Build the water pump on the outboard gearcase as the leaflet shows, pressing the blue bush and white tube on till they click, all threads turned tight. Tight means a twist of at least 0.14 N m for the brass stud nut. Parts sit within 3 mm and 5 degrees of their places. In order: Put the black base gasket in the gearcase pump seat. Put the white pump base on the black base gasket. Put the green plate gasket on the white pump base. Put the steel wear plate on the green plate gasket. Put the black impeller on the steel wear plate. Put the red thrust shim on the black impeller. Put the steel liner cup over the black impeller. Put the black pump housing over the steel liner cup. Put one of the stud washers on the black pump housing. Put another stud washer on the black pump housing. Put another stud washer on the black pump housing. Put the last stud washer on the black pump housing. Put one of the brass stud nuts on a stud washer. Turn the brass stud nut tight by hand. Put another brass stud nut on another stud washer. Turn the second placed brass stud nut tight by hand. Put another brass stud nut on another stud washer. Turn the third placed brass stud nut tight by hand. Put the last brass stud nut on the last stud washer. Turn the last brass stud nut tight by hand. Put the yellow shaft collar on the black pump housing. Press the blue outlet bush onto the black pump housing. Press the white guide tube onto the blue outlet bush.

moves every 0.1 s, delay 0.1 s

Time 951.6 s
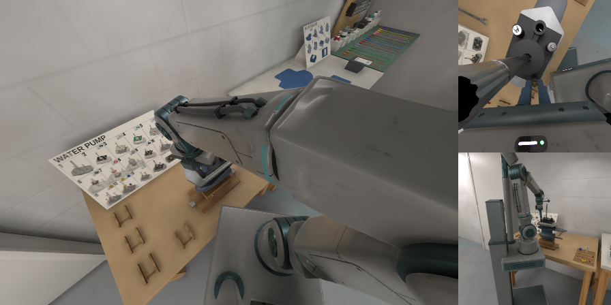C555 R479608310504599510592500461012e537517249 E509555

R500500500500554501500
R500500500500534500500
R501500500500513500500
hold
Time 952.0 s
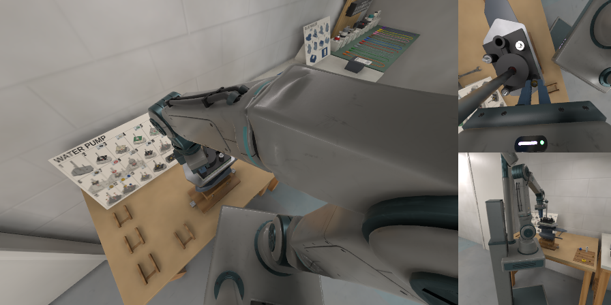C555 R479609310510599505544500410012e535517253 E509555

hold
R501500500500477500510
R501500500500453500507
R500500499501443500500
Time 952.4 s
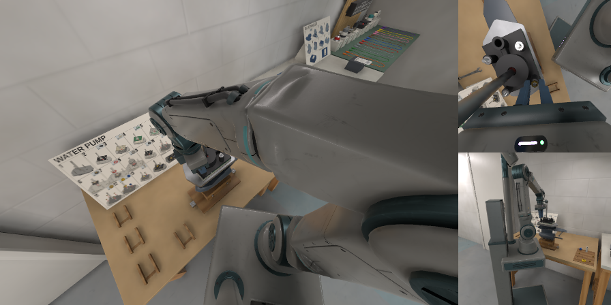C555 R479609311509599506552500415022e535517252 E509555

R500500499500443500500
R501500500500442500500
R501500501500442500500
R500499500500442500500
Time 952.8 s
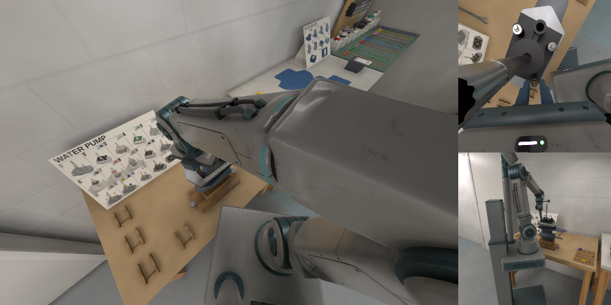C555 R479609310501599511598501482019e537517247 E509555

R500500500500442500500
R500500500500443500500
R501500500500447500500
R501500500500466500500
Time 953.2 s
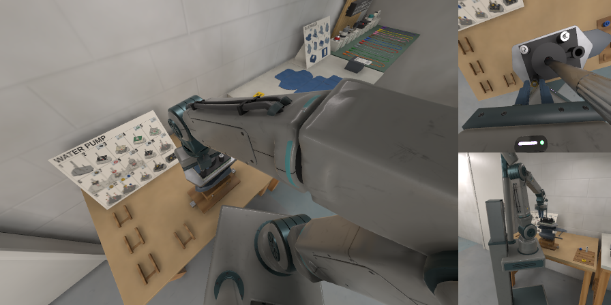C555 R479609310493599509579500561019e541517247 E509555

R501500500500486500500
R500500500
hold
R500500500500504500490
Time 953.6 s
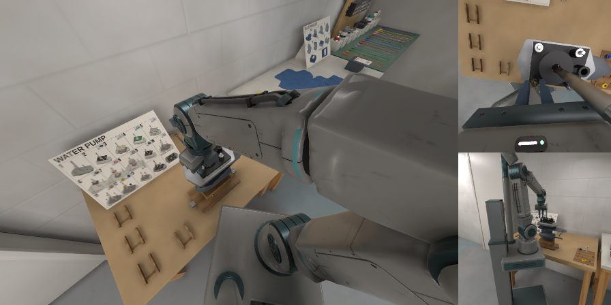C555 R480609310491599506557501582019e542517248 E509555

R500500500500524500500
R500500500500545499500
R500500500500555499500
R500500500500557500500
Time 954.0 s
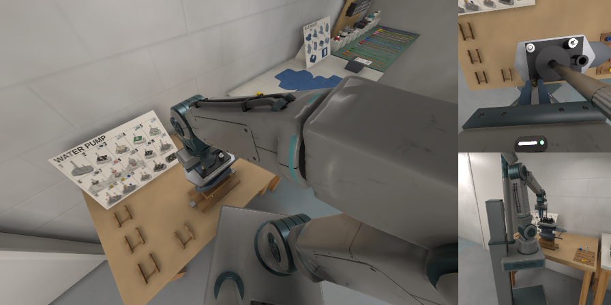C555 R480609311493599509581500559012e541517248 E509555

R500500500501558501497
R500500500500558500497
R500500500500558500497
R500500500500557500497
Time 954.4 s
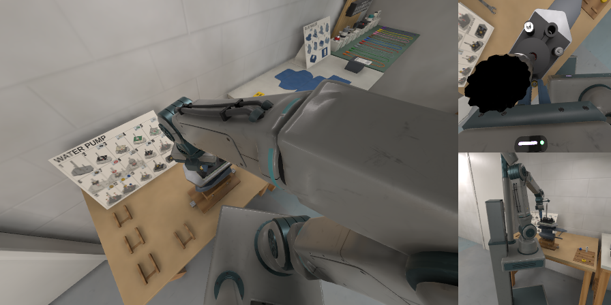C555 R479609311502599511598500480012e538517248 E509555

R500500501500557501497e492500510
R500500500500554501500
R500500500500535500500
R500500500500513500500
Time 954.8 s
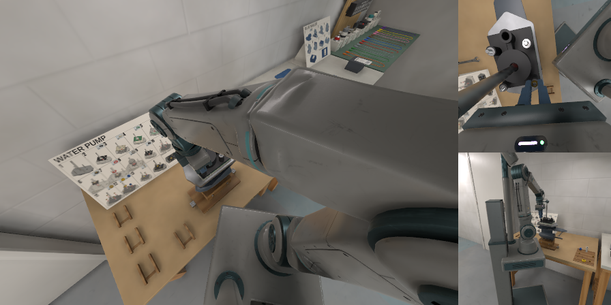C555 R479609311509599506553501415012e535517253 E509555

hold
hold
hold
hold
R501500500500477500507
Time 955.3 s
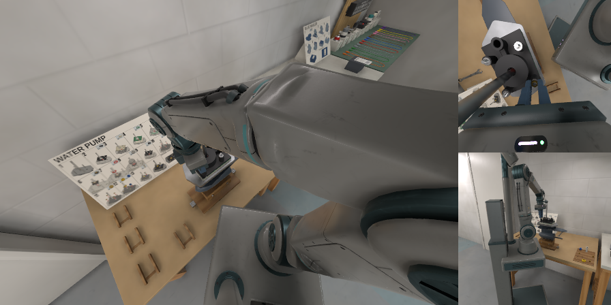C555 R479609311510599505542501409012e535517254 E509555

R501500500500454500500
R501500500500443500500
R500500500500443500500
R500500500500443500500
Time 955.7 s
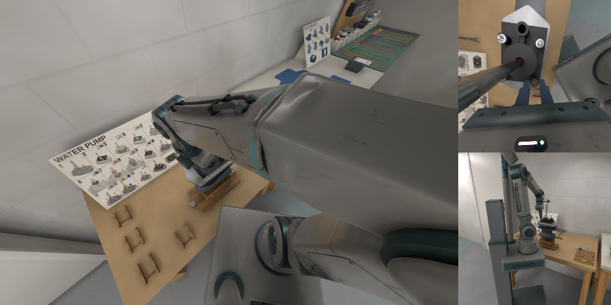C555 R479609311505599510588500452019e536517250 E509555

R501500500500442500500
R501499500500442500500
R500500500500442500500
R500500500500442500500
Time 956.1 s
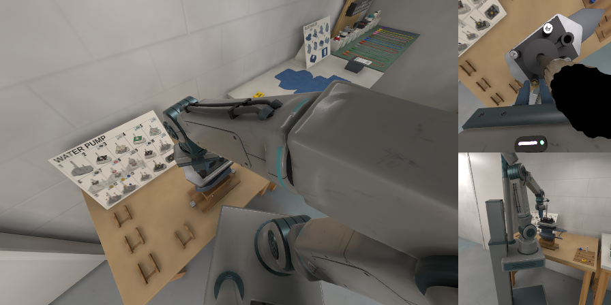C555 R479609310496599510594500533019e539517247 E509555

R500500500500446500500
R501500500500466500500
R501500500500487500500
hold
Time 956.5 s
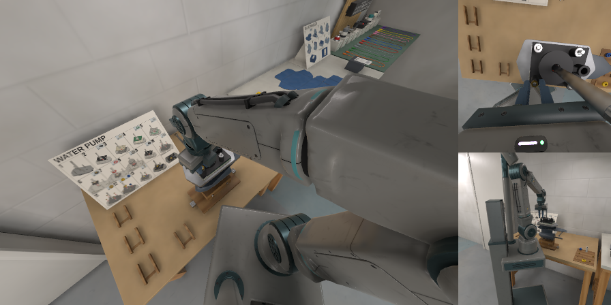C555 R479609310491599506558500582019e542517248 E509555

hold
R500500500500524500490
R500500500500547500500
R499500500500557500500
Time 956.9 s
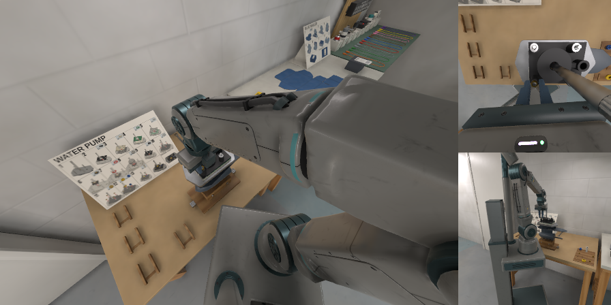C555 R479609310492599508574500567013e541517248 E509555

R500500500500557500500
R500500500500557500500
R500500500500558500500
R500500501500558500500
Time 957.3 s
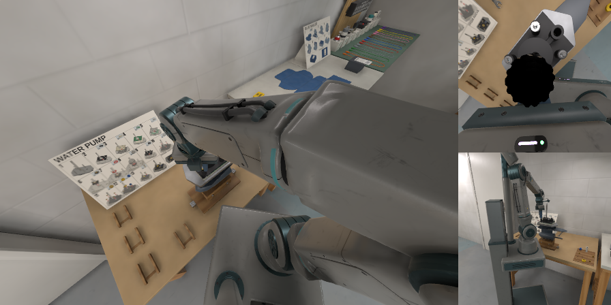C555 R479609310501599511600500491012e538517247 E509555

R500500501500558500500
R500500501500558501500
R500500501500554501500
R500500500500534500500
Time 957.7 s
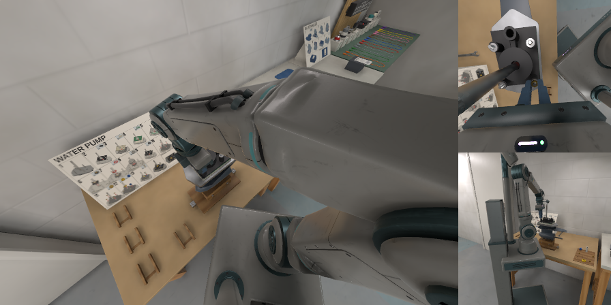C555 R479609311508599507560500420012e536517252 E509555

R500500500500513500500
hold
hold
R501500500500477500507
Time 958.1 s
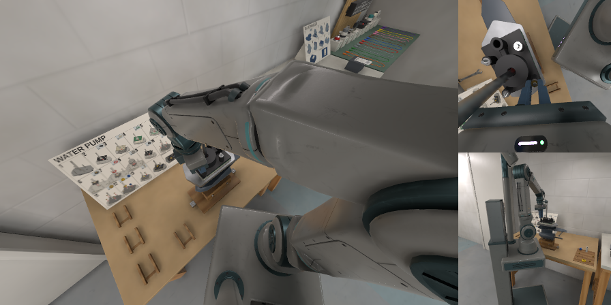C555 R479609311510599505542500409012e535517255 E509555

R501500500500453500500
R500500499501443500500
R500500500500443500500
R501499500500442500500
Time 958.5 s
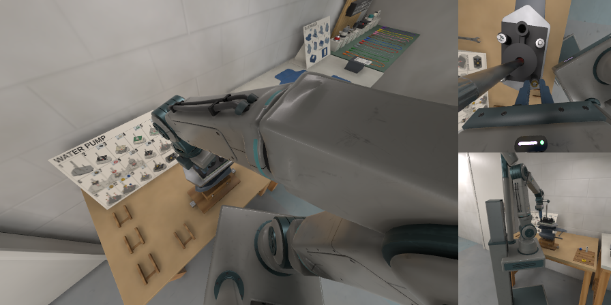C555 R479609310505599510588501452019e536517250 E509555

R501500500500442500500
R500500500500442500500
R500500500500443500500
R501500501500443500500
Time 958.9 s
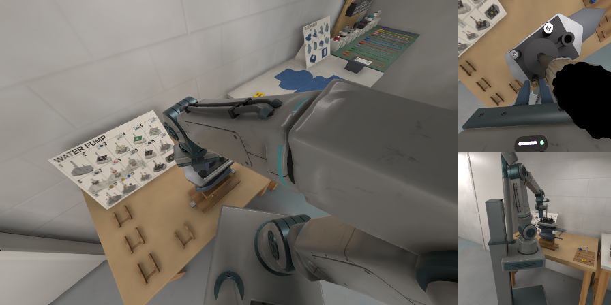C555 R479609311496599510594500533019e539517247 E509555

R501499500500446500500
R500500500500465500500
hold
hold
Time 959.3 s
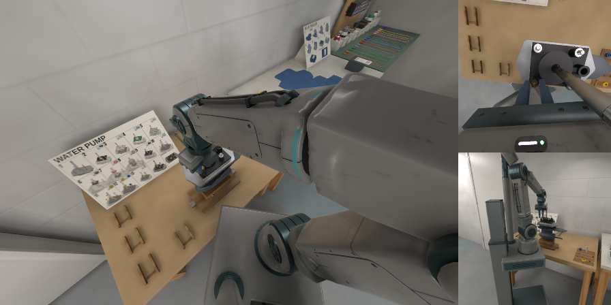C555 R479609311491599506558500582019e542517248 E509555

R501500500500500500500
hold
hold
R500500500500523500490
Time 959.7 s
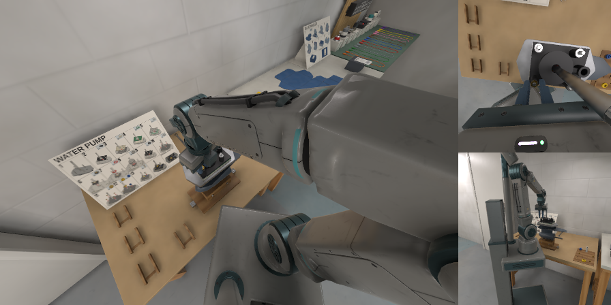C555 R480609311491599506557500582019e542517249 E509555

R500500500500546500500
R500500500500557499500
R500500500500558500500
R500500500500558500500
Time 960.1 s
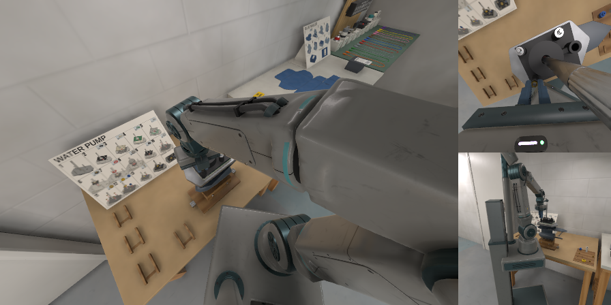C555 R479609310497599510595500532012e540517247 E509555

R500500500500558500500e490500502
R500500500500558501500
R500500500500557501500
R500500500500557500500
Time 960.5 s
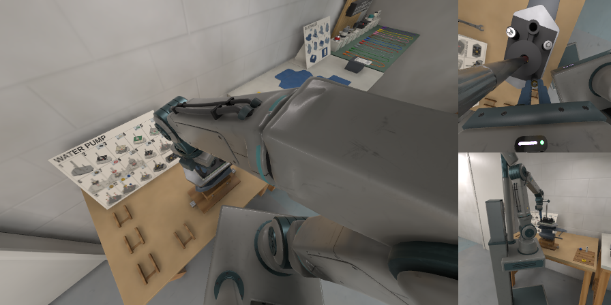C555 R479609311505599510587500451012e537517249 E509555

R500500500500554500500
R500500500500535500500
hold
hold
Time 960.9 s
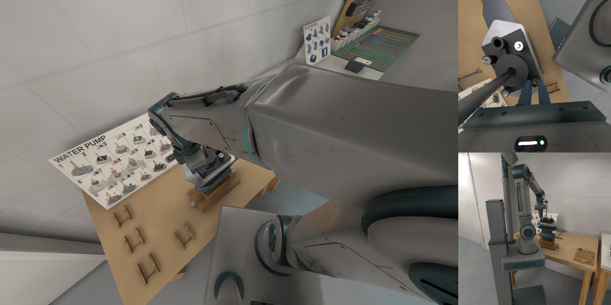C555 R479609311510599505543500410012e535517254 E509555

hold
R500500500500477500510
R500500500500454501507
R501500500500443501500
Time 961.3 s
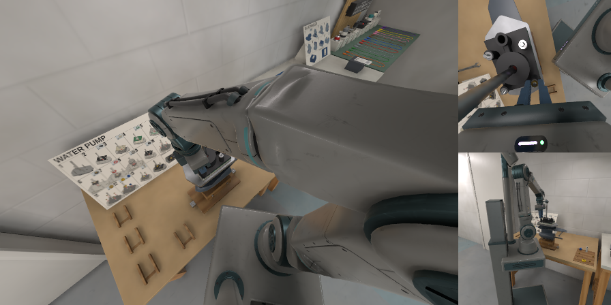C555 R479609311509599507561500421021e535517253 E509555

R501499500500443500500
R501499500500442500500
R500500500500442500500
R500500500500442500500
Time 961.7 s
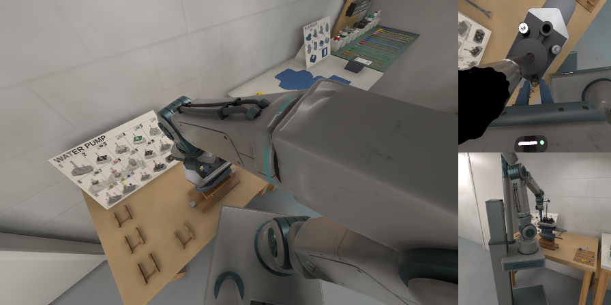C555 R479609311500599511600501492019e537517248 E509555

R501500500500443500500
R501500500500443500500
R500500500500446500500
R500500500500465500500
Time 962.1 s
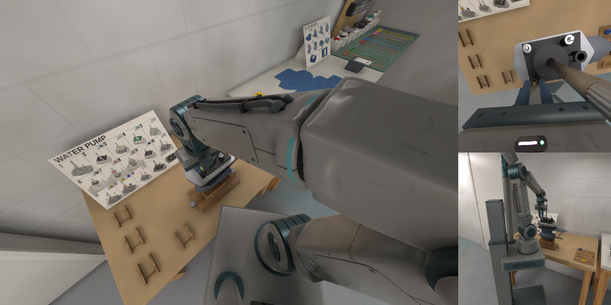C555 R479609311492599508573500568019e541517248 E509555

hold
hold
hold
R500500500500523500490
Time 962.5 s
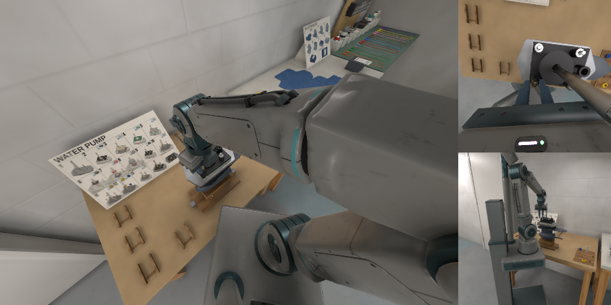C555 R479609310491599506558500582019e542517249 E509555

R500501500500546500500
R500501500500557500500
R500501500500558500500
R500501500500558500500
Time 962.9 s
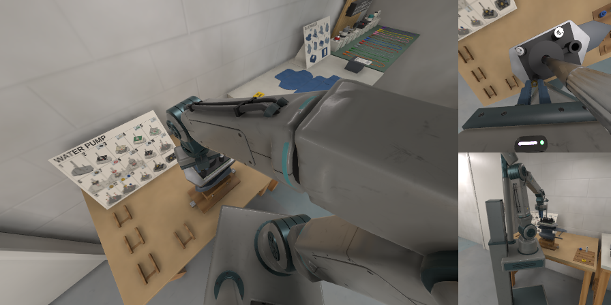C555 R479609311496599510595500532013e540517247 E509555

R500501500500557500496
R500501500500557500504
R500501500500558500500
R500500500500558500500
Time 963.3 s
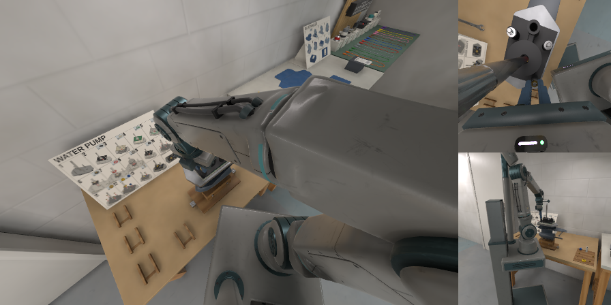C555 R479609310505599510587500451012e537517249 E509555

R500500500500554501506
R500500500500534501500
R500500500500513500500
hold
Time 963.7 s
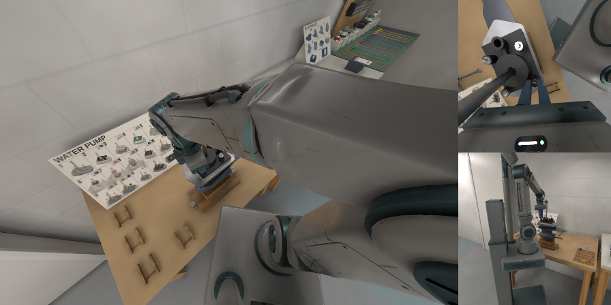C555 R479609311509599505543501410012e535517254 E509555

hold
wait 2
R500500500500477500510
R501500500500454500507
R501500500500443500500
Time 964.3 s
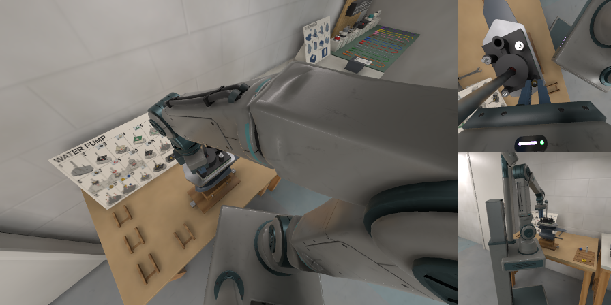C555 R479609311509599506553501415018e535517254 E509555

R500500500500442500500
R500500500500442500500
R501500500500443500500
R501500500500443500500
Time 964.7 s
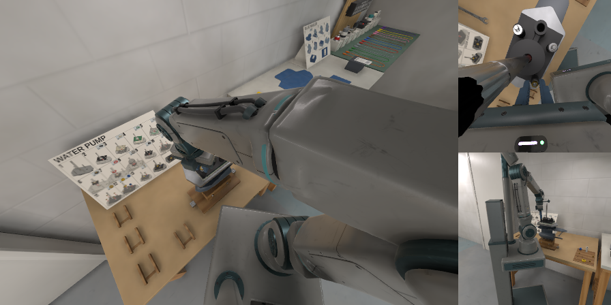C555 R479609311502599511598500482019e538517248 E509555

R501500500500442500500
R500500500500442500500
R500500500500446500500
R500500500500466500500
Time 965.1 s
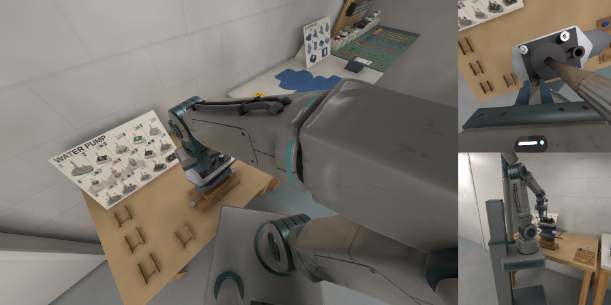C555 R479609311493599509579500561019e541517248 E509555

R500500500500487500500
hold
hold
R501500500500523499490
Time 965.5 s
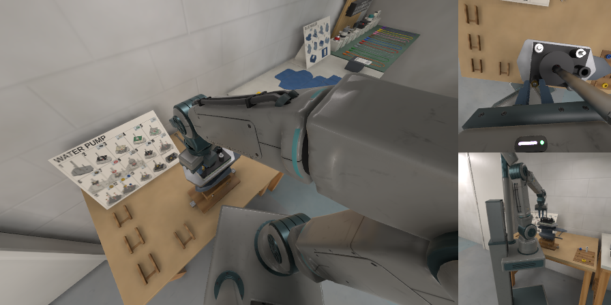C555 R479609311490599506557500582019e542517249 E509555

R501500500500546499500
R500500500500557500500
R500500500500558500500
R500500500500558500500e490501499
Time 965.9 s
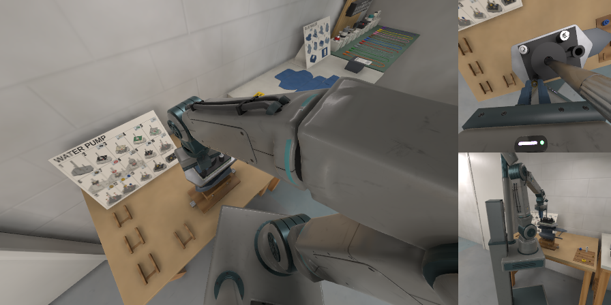C555 R480609311495599510591500542012e540517248 E509555

R500500500500558500500
R500500500500558500500
R500500500500557500500
R500500500500557500500
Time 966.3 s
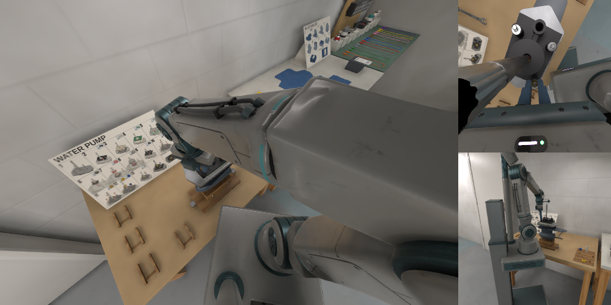C555 R479609310504599510592500460012e537517249 E509555

R500500500501554500500
R500500500501535500500
hold
R501499500500502501500
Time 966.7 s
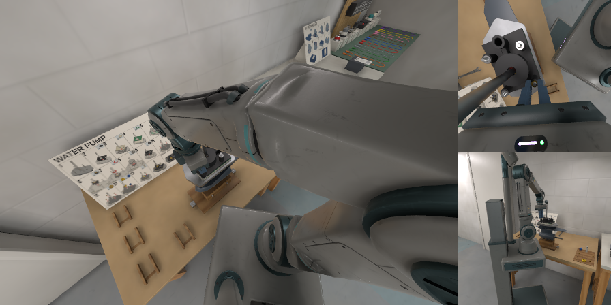C555 R479609310510599505544500410012e535517254 E509555

hold
hold
R501500500500476500510
R501500500500453500507
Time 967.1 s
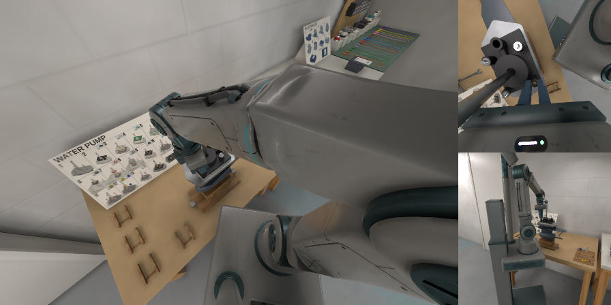C555 R479609311509599505542501409012e535517254 E509555

R501499499500443500500
R500499500500443500500
R500500500500443500500
R500500500501442500500
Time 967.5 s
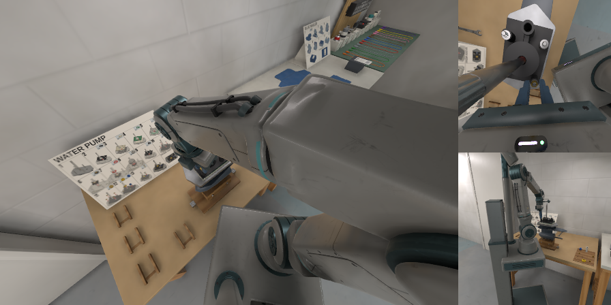C555 R479609310504599510592501462019e537517249 E509555

R501500500501442500500
R501500500500442500500
R500500501500442500500
R500500501500446500500
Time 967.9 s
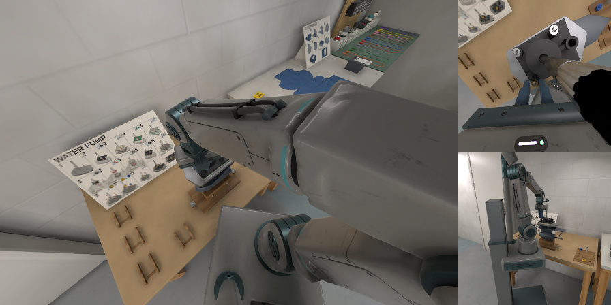C555 R479609311495599510590501543019e540517247 E509555

R501500500500466500500
R501500499500487499500
hold
R500500500
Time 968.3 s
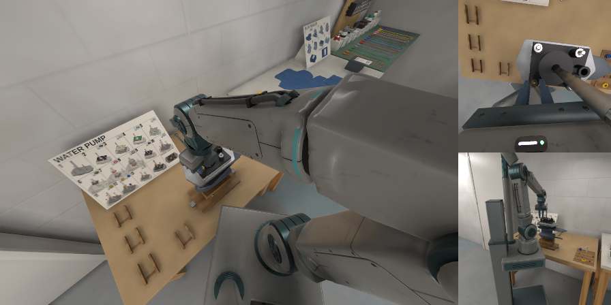C555 R480609311491599506557500582019e542517249 E509555

R500500501500504500490
R500500500500523500500
R500500500500545500500
R500500500500556500500
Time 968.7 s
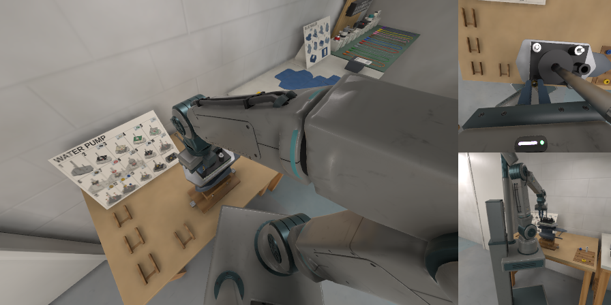C555 R480609310492599507567500574012e541517248 E509555

R500500500500557500500
R500500501500557500500
R500500501500558500500
R500500501500558500500
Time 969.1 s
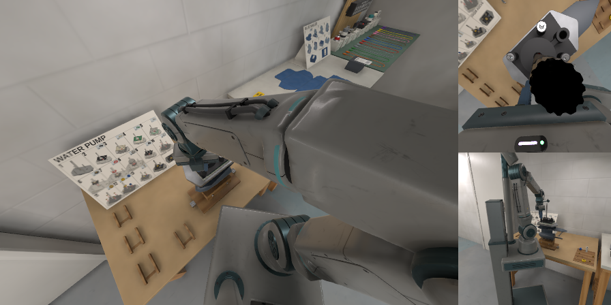C555 R479609311500599511600500502012e539517248 E509555

R500500501501558500500
R500500501501558500500e493499509
R500500501500554501500
R500500501500534501500
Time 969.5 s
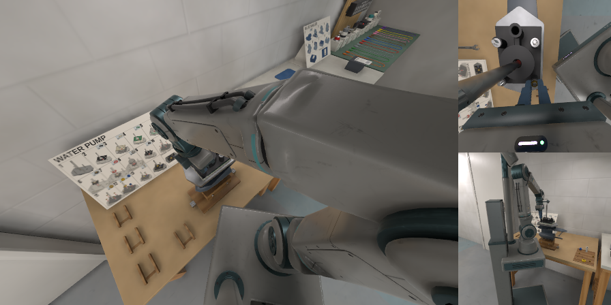C555 R479609310508599508568500426012e536517252 E509555

R500500500500513500500
hold
hold
R501500500500477500510
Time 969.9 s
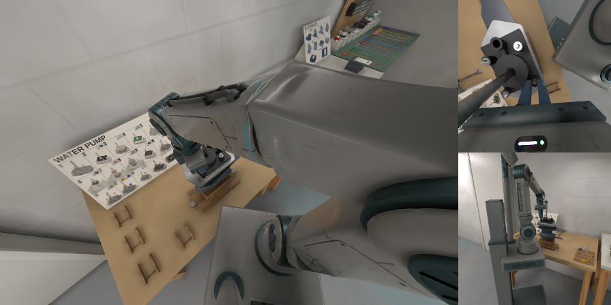C555 R479609311510599505542500409012e535517255 E509555

R501500500500453500507
R501500500501443501500
R501500500500442500500
R501500500500442500500
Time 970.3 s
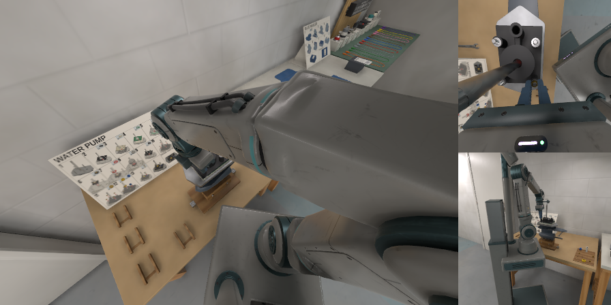C555 R479609311505599509582501443012e536517250 E509555

R500500501500442500500
R500499500500443500500
R501500500500443500500
R501500500500442500500
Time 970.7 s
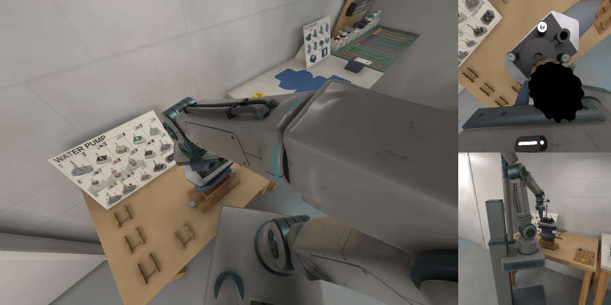C555 R479609311497599510597501523019e539517247 E509555

R501500500500446500500
R500500500500466500500
R500500500500487500500
hold
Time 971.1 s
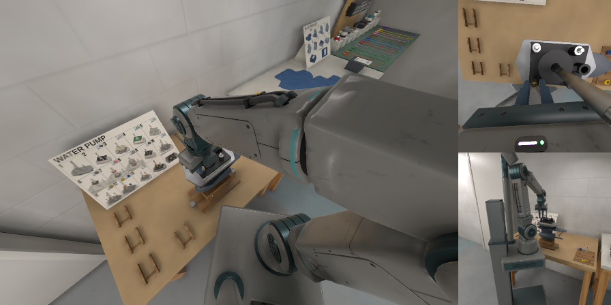C555 R479609311491599506559501581019e541517249 E509555

hold
R500500500500523500490
R500500500500546500500
R500500500500557499500
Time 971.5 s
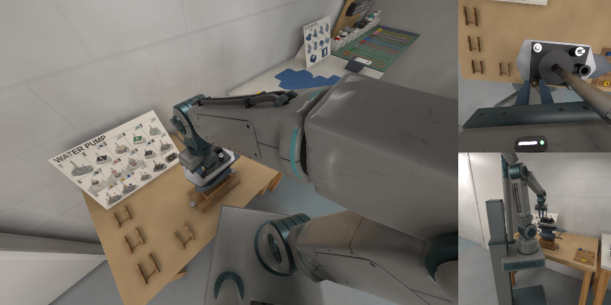C555 R479609310491599507567501575014e541517248 E509555

R500500500500558500500
R500500500500558500495
R500500500500557500500
R500500500500557500500
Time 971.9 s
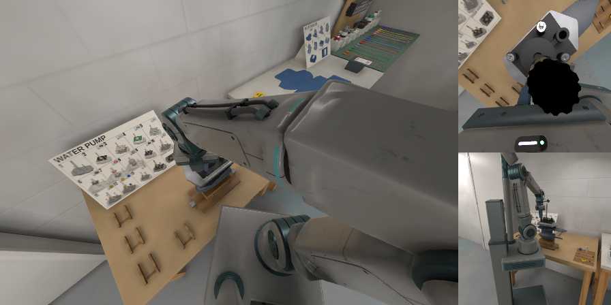C555 R479609311500599511600500501014e539517248 E509555

R500500500500558500500
R500500500500558500500
R500500500500554500500
R500500500500534500500
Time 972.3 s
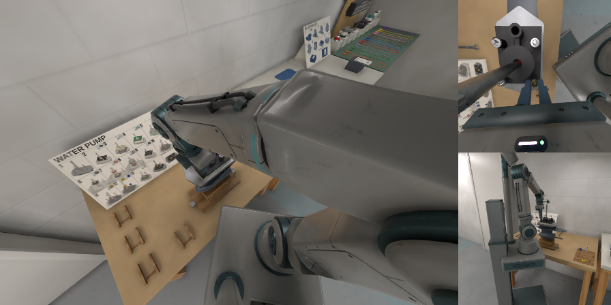C555 R479609310508599508568500426013e536517252 E509555

R500500500500513500500
hold
hold
R501500500500477500510
